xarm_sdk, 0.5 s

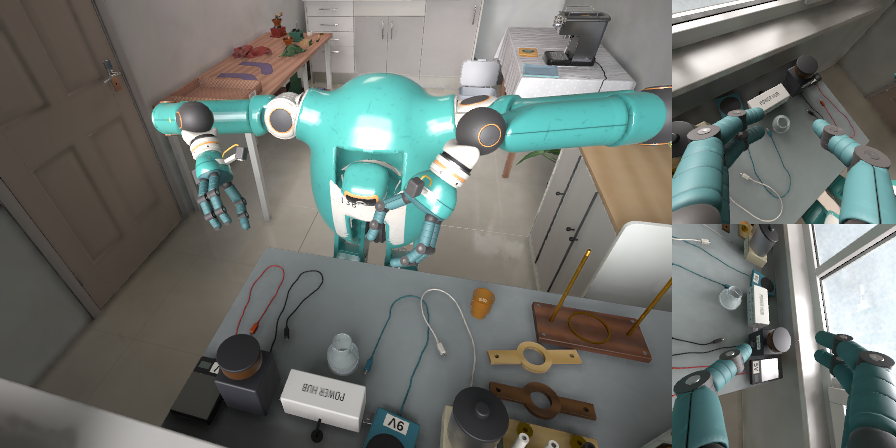R 393 -221 367, 59 52 -61, 74 -4 67, 70, tips 0 -45 146, 12 42 147, -12 42 147. L 420 94 381, 41 -50 -76, -62 -77 17, 53, tips 0 41 146, 12 -29 147, -12 -29 147. Base. Camera 881 147 828, -73 -23 -65, -26 96 -5
right.set_servo_cartesian([393.1, -220.5, 367.0, 132.3, -24.1, 110.9])
right.set_gripper_position(475)
right.move_thumb(0.0, -45.4, 146.0)
right.move_index(11.5, 42.1, 146.6)
right.move_middle(-11.5, 42.1, 146.6)
left.set_servo_cartesian([420.1, 94.4, 381.0, 167.1, -38.7, -30.6])
left.set_gripper_position(359)
left.move_thumb(0.0, 41.0, 146.0)
left.move_index(11.5, -29.4, 147.0)
left.move_middle(-11.5, -29.4, 147.0)
base.move(0.0, 0.0, 0.0)

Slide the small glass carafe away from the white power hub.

right.set_servo_cartesian([399.9, -179.5, 322.6, 130.7, -10.1, 128.0])
right.set_gripper_position(508)
right.move_thumb(0.0, -46.9, 145.2)
right.move_index(11.5, 45.6, 146.3)
right.move_middle(-11.5, 45.6, 146.3)
left.set_servo_cartesian([423.4, 125.4, 267.1, 172.5, -27.6, -20.7])
left.set_gripper_position(223)
left.move_thumb(0.0, 27.7, 146.1)
left.move_index(11.5, -25.6, 146.9)
left.move_middle(-11.5, -25.6, 146.9)
base.move(-0.1, 0.0, 0.0)
